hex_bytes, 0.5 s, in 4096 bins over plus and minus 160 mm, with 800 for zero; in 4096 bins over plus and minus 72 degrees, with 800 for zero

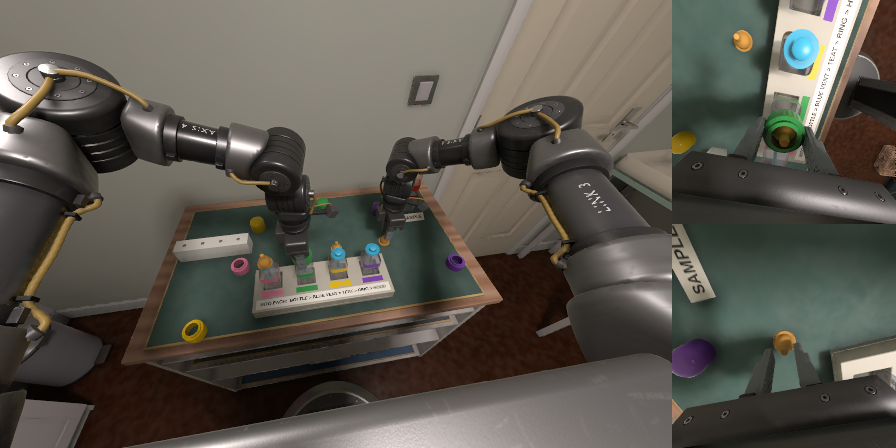R 170 581 481, 0 100 0, 12 0 -99, 28. L -88 484 324, 0 100 0, 13 0 -99, 50. Base. Camera 641, 0 75 67, 100 0 0

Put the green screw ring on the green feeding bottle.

7FF7FB85C800800800BFA8077FA841800800800983800800800
